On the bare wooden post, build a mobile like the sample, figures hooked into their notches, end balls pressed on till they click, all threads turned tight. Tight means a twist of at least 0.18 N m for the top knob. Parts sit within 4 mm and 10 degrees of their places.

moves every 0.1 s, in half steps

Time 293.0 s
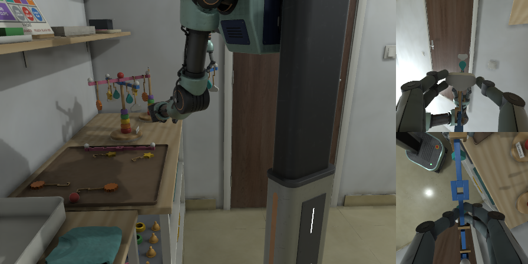C519 R508553649500600498412501548001t500490645i512508647m488509646e557510588 L486583608550499586414498550049t500534645i512468646m488467646e493554492

R501494496
hold
L501498496
R503498497
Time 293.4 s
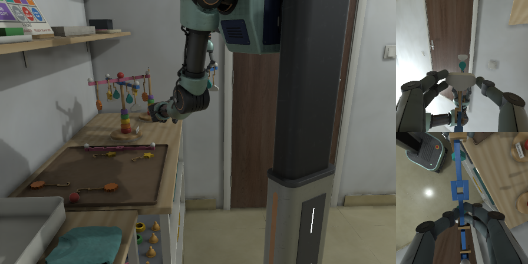C519 R508553649500600498412501548001t500490645i512508647m488509646e557510588 L486583608550499586414498550049t500534645i512468646m488467646e494554492

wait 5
L501498498
hold
hold
L501498496
hold
Lt500494499i500505499m500506499
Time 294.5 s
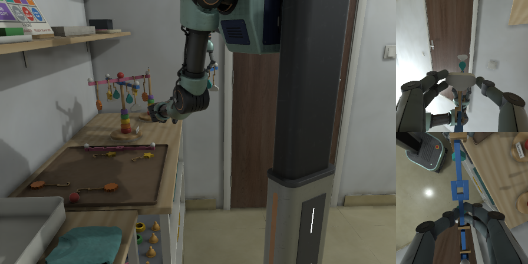C519 R508553649500600498412501548001t500490645i512508647m488509646e557510588 L486583608550499586414498550049t500534645i512468646m488467646e493554492

Lt500498500i500502500m500502500
Lt500501500i500499500m500499500
Lt500502500i500498500m500498500
Lt500503500i500496500m500496500
Lt500504500i500495500m500495500
Rt500525486i500480490 Lt500505500i500494500m500494500
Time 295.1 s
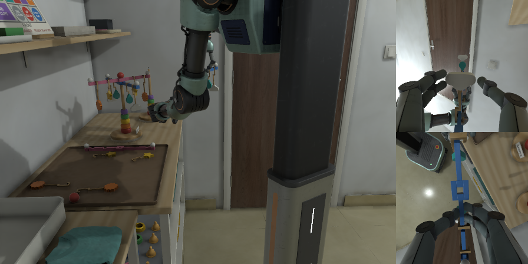C519 R508553649500600498412501548001t500490645i512508647m488509646e557510588 L486583608550499586414498550058t500538645i512463646m488463647e493554492

Lm500496500
hold
hold
hold
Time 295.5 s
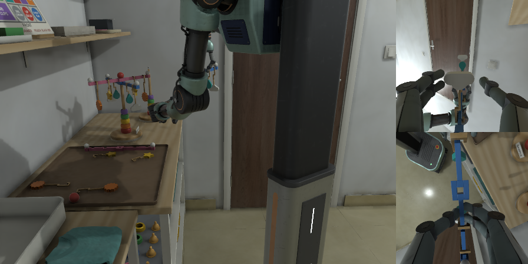C519 R508553649500600498412501548001t500490645i512509647m488509646e557510588 L486583608550499586414498550064t500541645i512460646m488460647e493554492

hold
L496498492
L493498485
R505498498 L487498472
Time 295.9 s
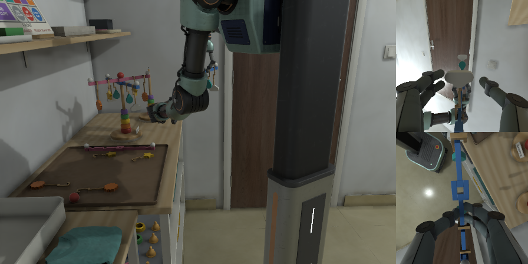C519 R508553649500600498412501548001t500490645i512509647m488509646e557510588 L485583606550499586414498550064t500541645i512460646m488460647e493554491

R509498499500502500500 L483498464
R513498500 L484498467
R516498503500504500500 L490498480
R523502508499506502500 L497498490
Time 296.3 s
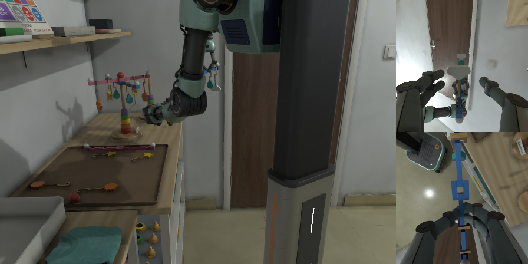C519 R511553649500600498413501550001t500490645i512509647m488509646e558511588 L481583600550499586414498550064t500541645i512460646m488460647e491555486

R530504511499508502500
R540504514500510500500 L503498499
R543502515500512500500
R546504514500512500500
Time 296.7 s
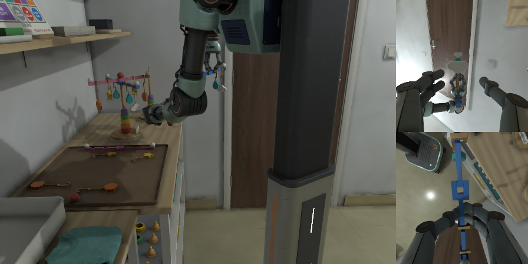C519 R518555653499600498418501557001t500490645i512509647m488509646e562514590 L481583600550499586414498550064t500541645i512460646m488460647e491555486

R549504513500512500500
R550502515500514500500
R550504515498514499500
R552504516500512500500
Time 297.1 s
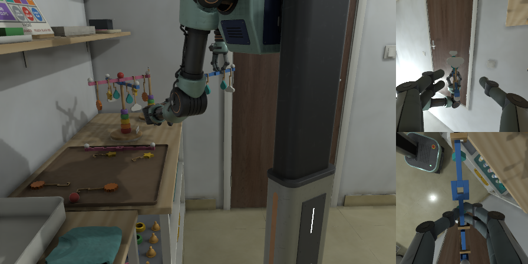C519 R529556657499600497424501564001t500490645i512509647m488509646e568517592 L481583600550499586414498550064t500541645i512460646m488460647e491555486

R552504516500512500500
R550502513500514500500
R550500513500514500500
R550502513500514500500
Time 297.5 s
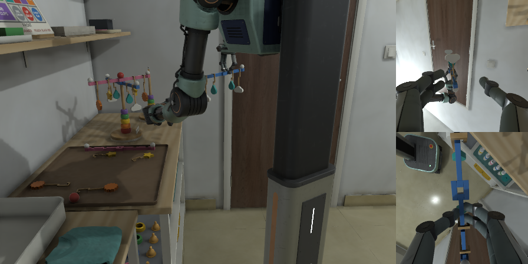C519 R539557661499600498430501572001t500490645i512509647m488509646e575520594 L481583600550499586414498550064t500541645i512460646m488460647e491555486

R549502513500512500500
R551502512500514500500
R553500512500514500500
R551500512500514500500
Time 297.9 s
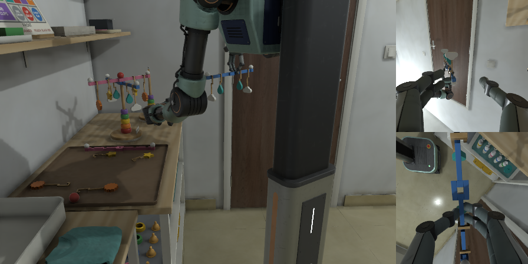C519 R550558664499600498438501578001t500490645i512509647m488509646e583522596 L481583600550499586414498550064t500541645i512460646m488460647e491555486

R552500510500514500500
R552500510500514500500
R552498510500514500500
R552498510500514500500
